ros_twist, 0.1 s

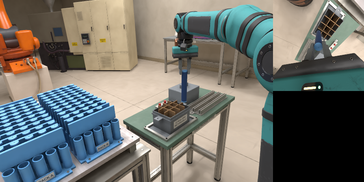R 400 -509 261, 0 0 -100, 93 38 0, 26. Camera 211 358 536, 43 -82 -38, -90 -44 -8

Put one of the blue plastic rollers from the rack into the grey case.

twist: {linear: {x: -0.005, y: -0.003, z: -0.048}, angular: {x: 0.00, y: 0.00, z: 0.00}}
gripper: {position: 0.000}
